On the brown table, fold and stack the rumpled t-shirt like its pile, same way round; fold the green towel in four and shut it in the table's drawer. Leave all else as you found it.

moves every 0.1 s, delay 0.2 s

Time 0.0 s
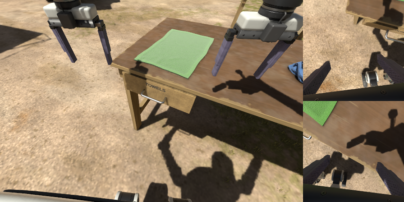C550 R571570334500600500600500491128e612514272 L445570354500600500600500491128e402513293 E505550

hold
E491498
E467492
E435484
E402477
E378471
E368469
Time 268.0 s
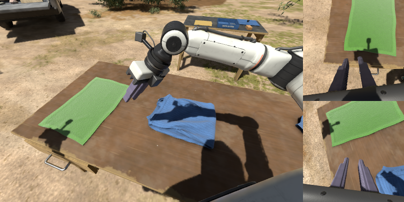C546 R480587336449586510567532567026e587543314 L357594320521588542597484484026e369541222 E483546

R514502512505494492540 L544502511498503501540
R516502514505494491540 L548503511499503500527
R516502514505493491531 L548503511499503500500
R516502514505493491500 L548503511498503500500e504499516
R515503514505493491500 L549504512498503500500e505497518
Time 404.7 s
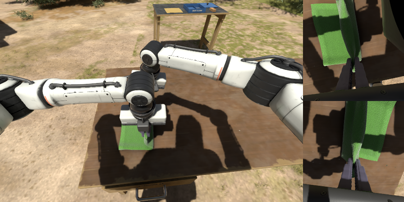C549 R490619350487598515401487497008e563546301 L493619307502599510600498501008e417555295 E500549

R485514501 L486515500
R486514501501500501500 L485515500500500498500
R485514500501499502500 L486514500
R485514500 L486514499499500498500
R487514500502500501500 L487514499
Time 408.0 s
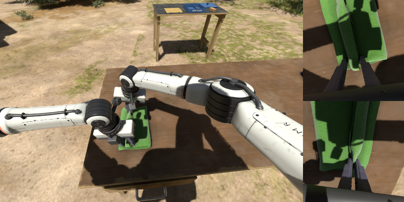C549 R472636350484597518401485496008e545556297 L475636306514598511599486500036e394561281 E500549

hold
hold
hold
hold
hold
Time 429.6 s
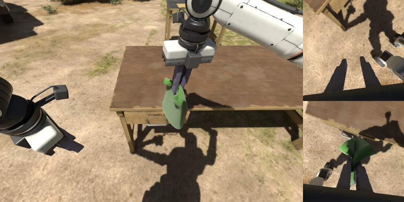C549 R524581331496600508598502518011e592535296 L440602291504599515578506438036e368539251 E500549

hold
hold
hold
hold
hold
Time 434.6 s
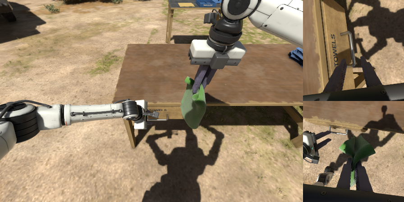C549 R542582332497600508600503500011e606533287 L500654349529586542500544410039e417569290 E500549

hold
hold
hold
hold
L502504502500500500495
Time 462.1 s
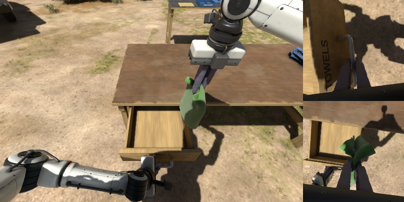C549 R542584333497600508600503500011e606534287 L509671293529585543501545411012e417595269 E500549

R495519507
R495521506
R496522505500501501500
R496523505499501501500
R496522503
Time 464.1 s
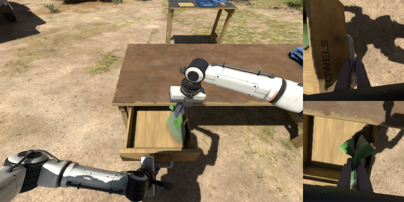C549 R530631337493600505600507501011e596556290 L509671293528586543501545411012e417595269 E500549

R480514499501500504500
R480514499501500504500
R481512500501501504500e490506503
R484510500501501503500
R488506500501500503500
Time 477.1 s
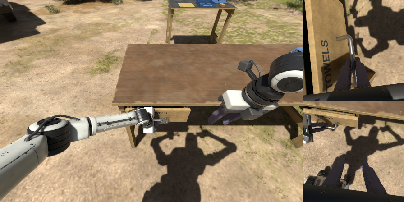C549 R563604314491597521600508503046e631542258 L509671354529586542501544410012e434581288 E500549

L501502508
L500502508
L500502507
L500502508
L500502508
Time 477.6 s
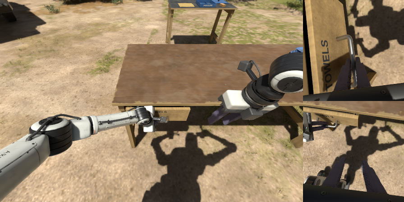C549 R563604314491597521600508503046e631542258 L509671355529586542501544410012e435581288 E500549

L500502508
L500502508
L500502508
L500502508
L500501508
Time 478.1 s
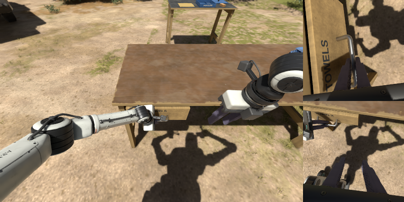C549 R563604314491597521600508503046e631542258 L509671357529586542501544410012e436580288 E500549

L500501508
L500501508
L500501507502500500500
L500501509
L500501510
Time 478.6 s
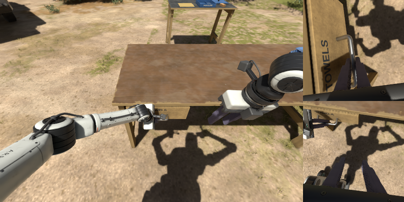C549 R563604314491597521600508503046e631542258 L509671359529586543501544410012e437580288 E500549

L500501501500500500500
hold
hold
hold
hold
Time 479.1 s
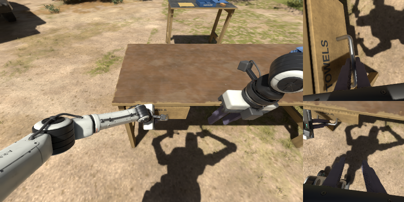C549 R563604314491597521600508503046e631542258 L509671358529586543501544410012e437580288 E500549

hold
L500500500
hold
hold
hold
L500500500500500500520
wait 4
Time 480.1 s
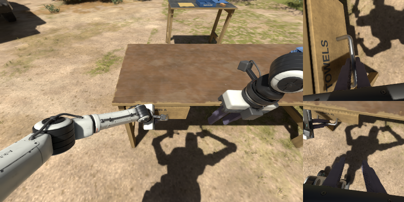C549 R563604314491597521600508503046e631542258 L509671358529586543501544410012e437580288 E500549

hold
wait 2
L495487493501500500500
L490472486
L489466484
L490469485
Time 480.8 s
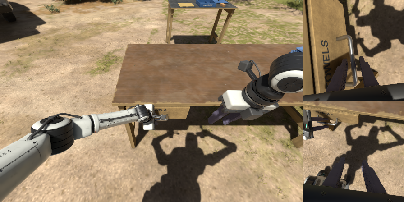C549 R563604314491597521600509503046e631542258 L507665355528585544501545411032e430578288 E500549

L494481490
L498494496
hold
hold
R499502498500499500540 L493495494499497500540
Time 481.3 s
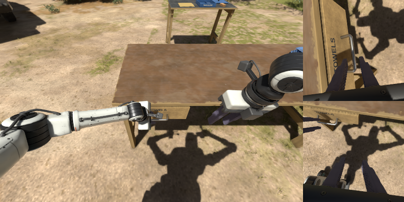C549 R563604314491597521600509503046e631542258 L504657351528585543501545411032e422575288 E500549

R498505496500499500540 L484489487497493499540
R498508494500498499540 L475484480495489499540
R497510493501497499540 L469480475494487498540
R497512492501497500540 L466478472493486498540e466489490
R497512492501497500540 L465478471493485498540
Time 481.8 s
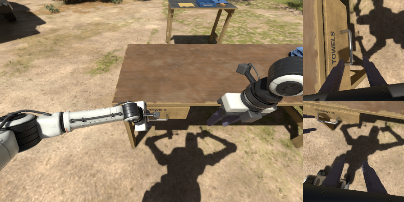C549 R562607312491597521600508505069e631543257 L496651344524587542513540409071e411574285 E500549

R497511492500497499540 L465478471493485498537
R496510492500497499540 L465479471492485498500
R496511492500497499540 L465478471492485499500
R497512492501498500519 L465478471493486499500
R497511492501498500500 L465478471493486498500
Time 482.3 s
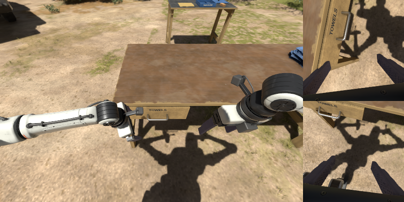C549 R560614307491597521599506512126e632545256 L475637327516592536542526413128e393568277 E500549

R497511492500497499500 L465478470493485498500
R496511492500497499500 L466478470493485499500
R497511492501497500500 L467479472492486499500e475479478
R498509494501497500500 L473483477494488499500
R498506496 L481487483496491499500
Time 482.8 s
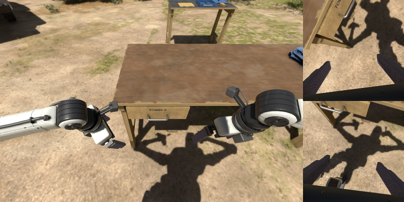C549 R558620303491597522599506516128e632548255 L458626312511595529563516424128e378558264 E500549

L490494492
R500501499 L497499498498499500500
L500500500
R500500500
hold
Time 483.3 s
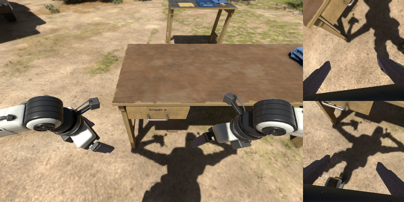C549 R558622301491597522598505518128e632548254 L451622306510596525571511431128e375555260 E500549

hold
hold
hold
hold
hold
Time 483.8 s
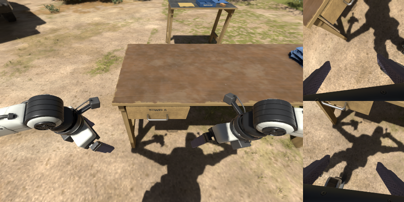C549 R558622301491597522598505518128e632548254 L451622306509596525571511431128e375555260 E500549

hold
hold
hold
hold
hold
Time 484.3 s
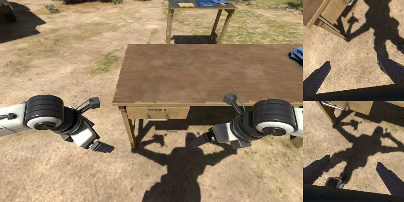C549 R558622301491597522598505518128e632548254 L451622306509596525571511431128e375555260 E500549

done
